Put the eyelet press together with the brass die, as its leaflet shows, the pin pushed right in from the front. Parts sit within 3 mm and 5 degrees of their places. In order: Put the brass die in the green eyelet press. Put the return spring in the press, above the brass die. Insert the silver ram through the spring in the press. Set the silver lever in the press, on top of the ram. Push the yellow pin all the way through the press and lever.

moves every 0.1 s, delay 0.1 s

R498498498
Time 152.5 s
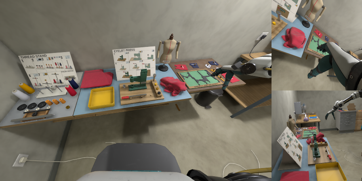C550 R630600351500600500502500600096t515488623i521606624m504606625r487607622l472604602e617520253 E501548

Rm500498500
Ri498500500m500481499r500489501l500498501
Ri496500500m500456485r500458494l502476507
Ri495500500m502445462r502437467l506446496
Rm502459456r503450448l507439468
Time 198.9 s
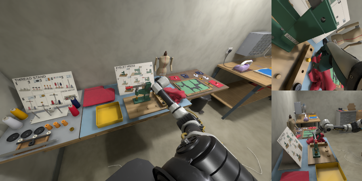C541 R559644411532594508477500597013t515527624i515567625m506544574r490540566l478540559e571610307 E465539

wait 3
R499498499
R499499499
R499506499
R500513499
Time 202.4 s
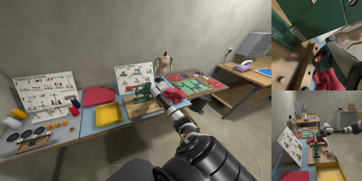C541 R559653411533594508478499598005t515531624i517558625m506544566r490541558l478541553e567614306 E465539

R500498498t501513496m500501498r500501499
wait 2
Rr499502499
R501497498t501510497i501489496r499501500
Rt500503499i500496499r500499500
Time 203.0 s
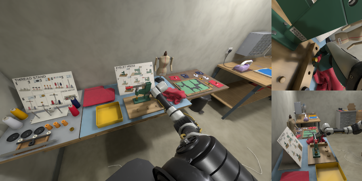C541 R559653411533594508478499598006t515531624i516558625m506545563r490543556l478542551e567613305 E465539

Rt500499500i500501500
Rt499497500i500503500
Rt500496500i500504500
hold
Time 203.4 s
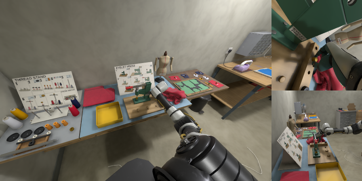C541 R559653411533594508478499598009t515529624i516561625m506545563r490541556l478542551e568613305 E465539

Rt501500500i500503500m500500501r500500501l500500501
Rt500501500i500503500m500501503r500499504l500499501
Rt500504501i500495500m500498512r500499510l501497509
Rt499504501i499496500
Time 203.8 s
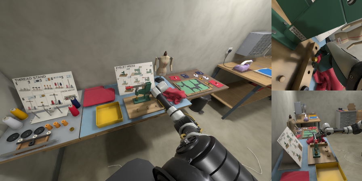C541 R559653411533594508478499598013t516528624i516565625m506546565r490540559l478541552e568613305 E465539

Rt500504500i500495500
Rt499505500i500496500
Rt500507498i501493498
Rt501519494i503481493m500500497r500500497l500500498
Rt504530487i506471485
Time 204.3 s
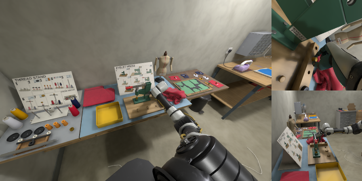C541 R559653411533594508478499598006t515531625i515560626m506543575r490540566l479539560e568613305 E465539

Rt504533485i506469483m500500497r500500497l501500497
Rt504533485i506468483m500500497r500500497l501501497
R499498499m500500497r500500497
Rm500500497r500500497l500500498
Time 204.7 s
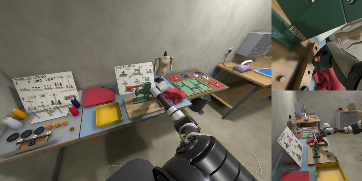C541 R559653411533594508478499598003t515533624i516559625m507544571r490540563l479539556e568613305 E465539

Rm500500497r500500497l500500498
Rt504528488i505473487m500500497l500500498
Rm500500497r500501497l500501498
Rm500500497l500501498
R500497499m500500497
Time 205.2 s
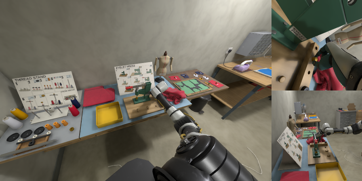C541 R559653411533594508478499598003t515533624i516559625m507544566r491540558l479540553e567613305 E465539

R500491499t504529488m500501498r499501499l500501499
R500484499t504530487i505472486m500501498l500501499
R499478499t504531486i506470485r499501499
R499475498t504533485i506468484r500502499
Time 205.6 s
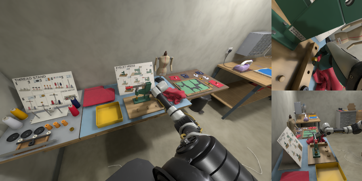C541 R559652410533594508478500598004t516533624i516559625m507545563r490541557l478541551e568613305 E465539

R499473497502500501500
R499473497504502503500i506468483
R498476496508504507500
R497482493512506511500
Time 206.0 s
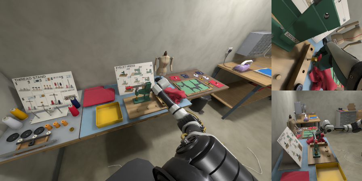C541 R559643411532594510479497598004t515533624i516559626m507545562r490543556l478542551e572610306 E465539

R496487491515507513500
R494487490515508514500
R492488490515508514500
R490487490515508514500
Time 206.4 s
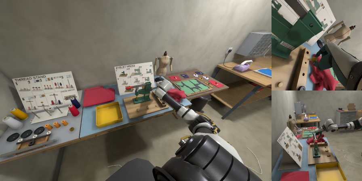C541 R557638409519595524489478597004t515533624i516559625m507545562r490543556l478542551e584605300 E465539

R490488489515508513500
R490488488515508513500
R490489488515508514500
R489490489515507514500
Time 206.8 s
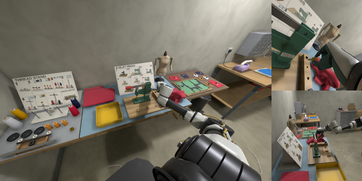C541 R553633406507591541504458591004t515533624i516559625m507545562r490543556l478542551e592601295 E465539

R489490489516507514500
R488490489516508514500
R488491489515508514500
R488491489515508514500
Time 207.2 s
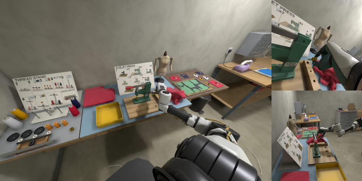C541 R549630403497581559521443579004t515533624i516559625m507545562r490543556l478542551e593603290 E465539

R488491489516508513500
R488491489516508513500
R488491489515508513500
R488491489515507513500
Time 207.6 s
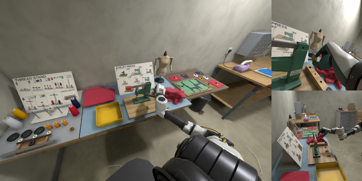C541 R545626399491566574539434564004t515533624i516559625m507545562r490543556l478542551e588612284 E465539

R487492489516507513500
R487493489516507514500
R487493490515508514500
R487493490515508513500
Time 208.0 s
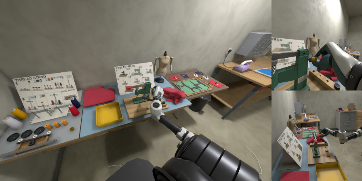C541 R540623396489548587556431545004t515533624i516559625m507545562r490543556l478542551e580621280 E465539

R487492490515507512500
R488494491513506511500
R492496494508504507500
hold
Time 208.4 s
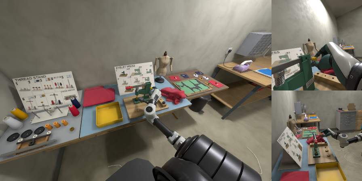C541 R536620393491529595571434527004t515533624i516559625m507545562r490543556l478542551e569628277 E465539

hold
hold
hold
hold
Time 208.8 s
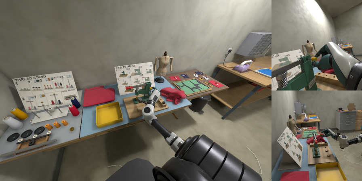C541 R535620392492526596573436523004t515533624i516559625m507545562r490543556l478542551e567630277 E465539

hold
R499499500
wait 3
R499498499501500500500
R498498501
R497498503501501500500
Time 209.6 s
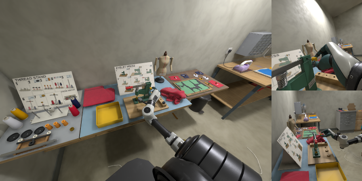C541 R535620392492526596573436524004t515533624i516559625m507545562r490543556l478542551e567630277 E465539

R496498505
R497498506
R497498506
R498499505
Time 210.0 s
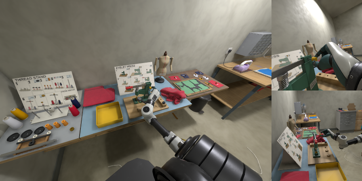C541 R534620394493525597573435522004t515533624i516559625m507545562r490543556l478542551e565630278 E465539

R497498505
R497498506
R496498508
R496499509t506533485
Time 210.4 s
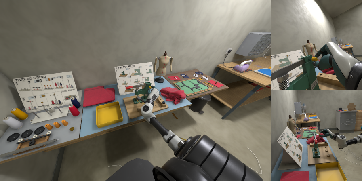C541 R534620396493525597573435522004t515533624i516559625m507545562r490543556l478542551e563630280 E465539

R495500509
R495499508
R495499508
R496499508
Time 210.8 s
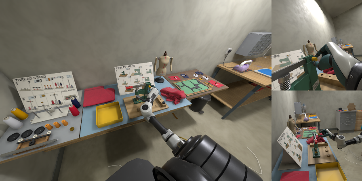C541 R533620399493525597573435522004t515533624i516559625m507545562r490543556l478542551e562630282 E465539

R496499508
R495499509
R495499509
R495499509
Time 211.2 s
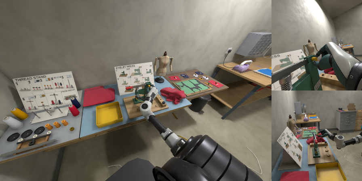C541 R533620401493525597573435522004t515533624i516559625m507545562r490543556l478542551e560630284 E465539

R496499508
R496499508
R496499506
hold
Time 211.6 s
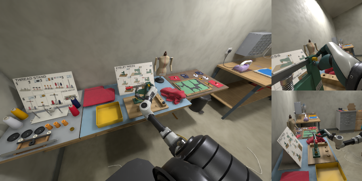C541 R532620403493525597573435522004t514533624i516559625m507545562r490543556l478542551e559630285 E465539

R496499506
hold
Rt508533485
R497499505
R498499502
R498499501t504517494i503483493
Rt499500500i500499500
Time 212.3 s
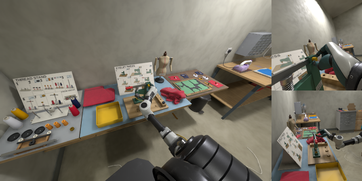C541 R532620403493525597573435522004t515533624i516559625m507545562r490543556l478542551e559630285 E465539

Rt499498500i500502500
Rt500496500i500503500
Rt501493500i500507500m500500502r500499502l500499501
Rt501493500i500507500m500499507r500496503l501497503
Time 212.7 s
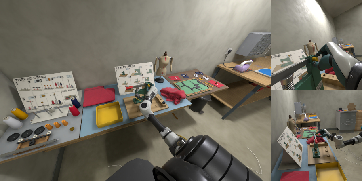C541 R532620402493525597573435522007t514531624i515562626m507545562r490543556l478542551e559630285 E465539

Rt501494500i499507500m500499505r500499505l501498505
Rt501495500i499506499m500498505r500499503
R501498497t502485500i500515499m500498504r500501505l500500502
R505498489t502482500l500500502
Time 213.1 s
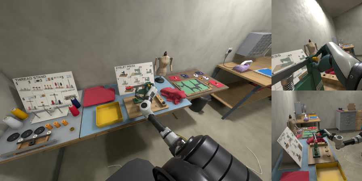C541 R532620402493525596573435522016t514526624i515569625m507543568r490541561l479539555e559630285 E465539

R511497478t501487500i500507501m499501504
R516496468t499498500r500500502l500500502
R517495465t499504500l500500502
R516496468i500499500
